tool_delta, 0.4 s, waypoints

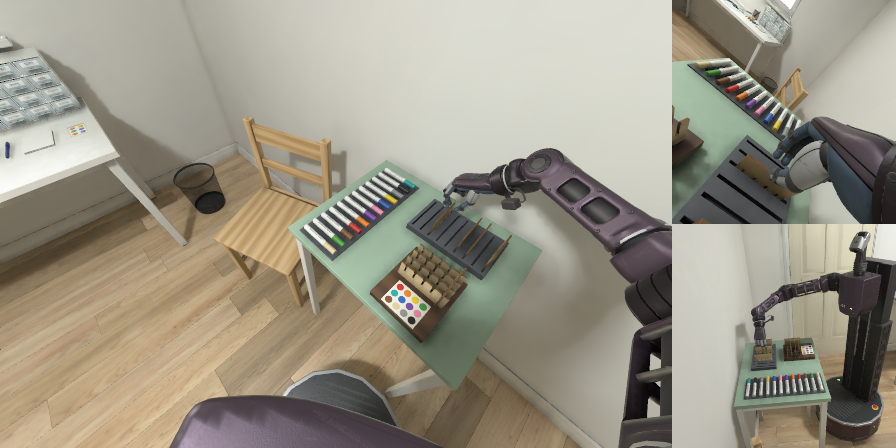R 299 459 414, -8 100 1, -69 -7 72, 11, tips 12 27 104, 20 51 105, 5 51 105, -9 34 55, -18 33 50. Base. Camera 569, 0 79 61, 100 0 0

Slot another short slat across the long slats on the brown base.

R484508521500499500501t500500500i500500500m500500500r500500500l500500500 B500500500
